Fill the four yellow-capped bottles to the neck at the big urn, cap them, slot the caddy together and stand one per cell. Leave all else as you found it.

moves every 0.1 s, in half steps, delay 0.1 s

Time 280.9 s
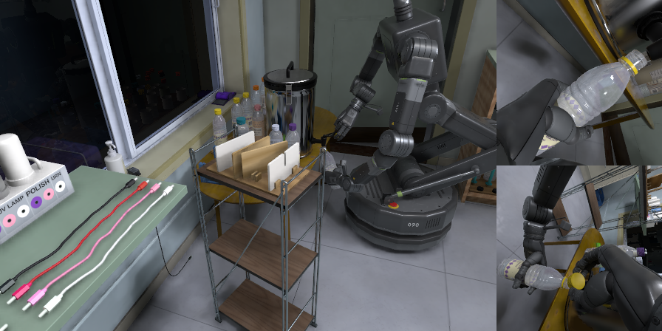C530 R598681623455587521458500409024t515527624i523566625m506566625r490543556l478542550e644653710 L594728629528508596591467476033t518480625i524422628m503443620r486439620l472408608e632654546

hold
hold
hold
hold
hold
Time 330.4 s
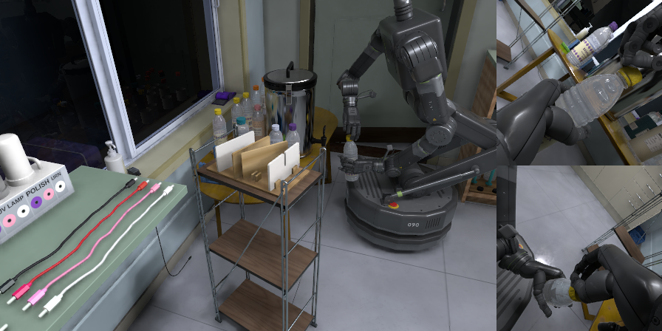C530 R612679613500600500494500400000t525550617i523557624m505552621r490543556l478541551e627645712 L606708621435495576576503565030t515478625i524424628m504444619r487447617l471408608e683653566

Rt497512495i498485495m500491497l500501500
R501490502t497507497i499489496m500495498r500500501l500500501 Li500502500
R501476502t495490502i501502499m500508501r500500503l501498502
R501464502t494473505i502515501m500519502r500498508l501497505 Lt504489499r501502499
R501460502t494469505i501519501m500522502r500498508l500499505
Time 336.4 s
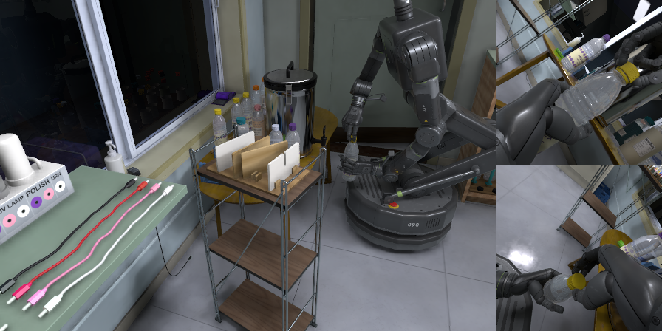C530 R613679613500600500444499417021t508529623i525563625m506567625r490543556l478542551e644654706 L606707620437481575575509566030t517477625i524422628m504444619r487448616l471409608e676656570

hold
hold
L500498500498496501500
Rt517533485i497484494
L500500500500498500500t500496500i500501500r500501500
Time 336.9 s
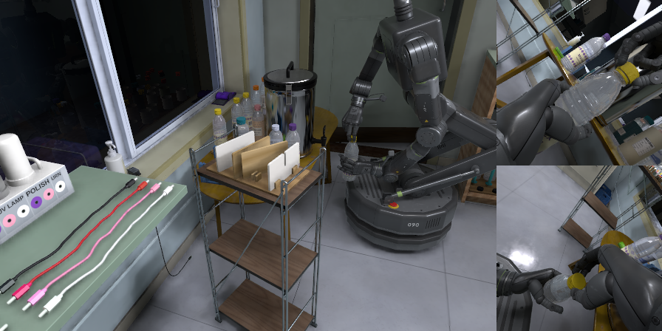C530 R613679613500600500446499416022t511529624i524564625m506567625r490543556l478542551e643654707 L606707620437481576576509565030t517478625i524422628m504444619r487448616l471409608e676656569

Lt499500500i500499500r500499500
Lt500501500m500499500l500499500
Lt500500499i500499500m500498500r500498500l501500500
Rt504532487i497480493m500487494 Lt501500500i500498500m500497501r500498500l501499500
Rt499531488m500489495 Lt500501500i500497500m500496501r500497500l500495499
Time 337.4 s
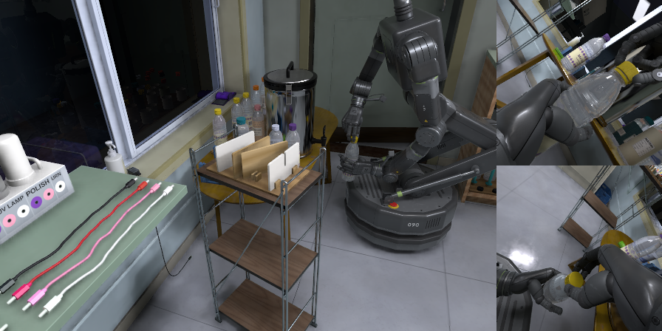C530 R612680613500600500445500416021t526529624i523567625m505563624r490543556l478542551e644654707 L606707620437481575575509565036t517481625i524420628m504443619r487446617l471408608e676656570

Rt497531488 Lt499506500i499495498m500486504r499486503l500494498
Rt496531488 Lt498512499i498493497m500480504r499480504l501493497
Lt498519498i497490497m500476504r500477504
Rt493523492i498484495m501493497 Lt498521498i498489499m500477502r499476503
Rt493521492i498485495m501494497 Lt499516499i499488500m500479501r500476501l501496498
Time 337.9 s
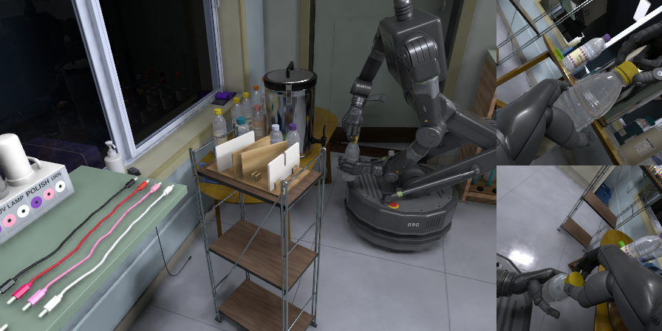C530 R613680613500600500445500416020t526529624i523567625m505562624r490543556l478542551e644654707 L606707620437481575575509566064t516494624i522411625m503421624r486425621l472400605e676656570

Rt493522492 Lt500509499i500489500m500483500r501478500l500496498
Ri499486496 Lt500503500i500494500
hold
Rt500523492m501489496
hold
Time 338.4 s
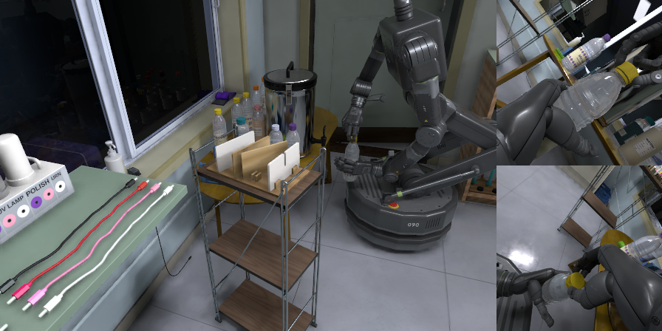C530 R613680613500600500445500416023t517528624i524566625m505566625r490543556l478542551e644654706 L606707620437481575575509566096t515511623i521396625m503397625r487396622l472396602e676656570

Rt501524492i497485495m500488495
Rt501525491
Rt502526491m499487495
Rt502527490 L502498499
Ri498485495m500487494
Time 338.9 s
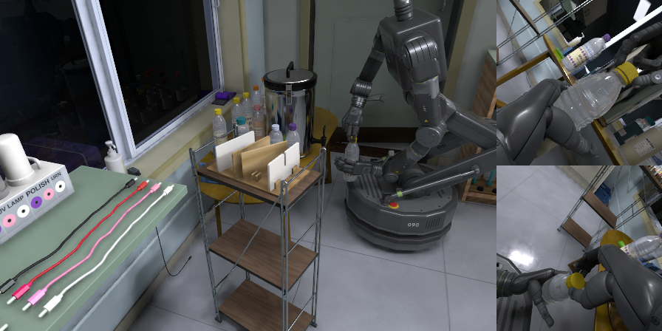C530 R613680613500600500445500416023t516528624i524566625m506566625r490543556l478542551e644654706 L606707620437481575575509566096t514510623i521396625m503397625r487396622l472396602e676656570

Rt502528490i498484495
Rt502528489m500486494 L502500499
Rt502529489 Ll500501501
L502500499l500502501
Rt503530488i497483494 L502498499
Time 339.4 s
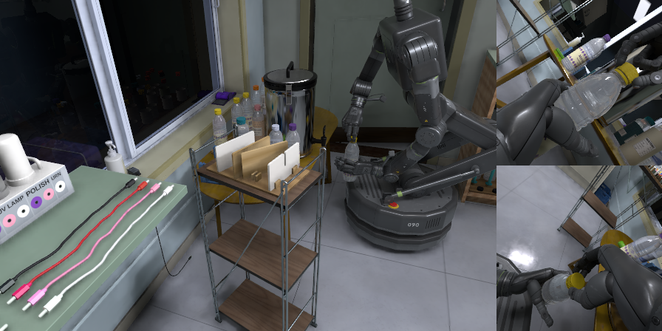C530 R613680613500600500445500416023t516528624i524565625m506566625r490543556l478542551e644654706 L607707620437481575575509566096t514511623i521396625m503397625r487396622l472396602e676656570

Rt503531488m500485494 L501498497
hold
Rt503532487m500485493 L503500496
L504500495
L509500491
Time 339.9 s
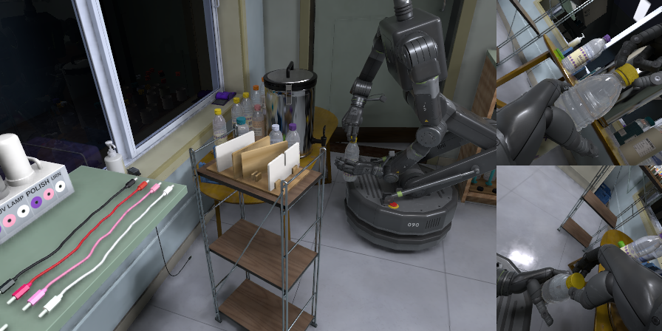C530 R613680613500600500445500416023t515528624i523565625m506566625r490543556l478542551e644654706 L607707619437481575575509566096t515510623i521396625m503397625r487396622l472400605e676656569

L513502486
R501494502 L522504477
R499492503500498500500 L530508466
R497484511500492500500 L537508458498500496500
R493474517500486500500 L542508455497498490500
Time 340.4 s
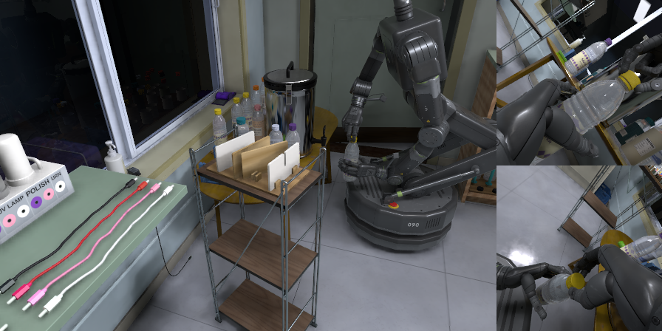C530 R613680613500600500445500416022t515528624i523565625m506566625r490543556l478542551e644654707 L610708616437481575575509566096t515510623i521396625m503397625r487396622l472400605e678655567

R488460529500478500500 L544506454494498485500
R485448540500472500500 L539504459492498481500
R481434549500464500500 L533502464491498480500
R481430553502460499500 L528502472491496480500
R478426557502458499500 L521500480494496485500
